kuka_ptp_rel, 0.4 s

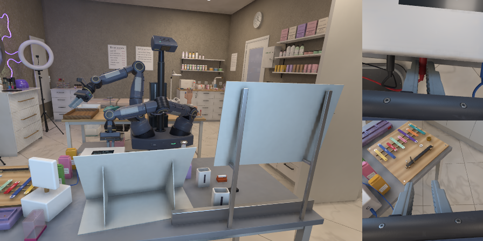R joints 48 -33 -28 120 22 28 125, 148 -582 307, 53 -58 -61, -74 -67 0, 27. L joints -53 90 46 48 104 -79 90, 330 -363 55, 33 -2 -94, -8 -100 -1, 11. Torso joints 481. Base. Camera 1492 -287 545, -93 28 -25, 28 96 4

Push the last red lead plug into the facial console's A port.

L: PTP_REL {A1 -0.16, A2 -0.12, A3 0.01, A4 0.47, A5 0.03, A6 -0.01, A7 0.53}
L: GRIP(0.0)
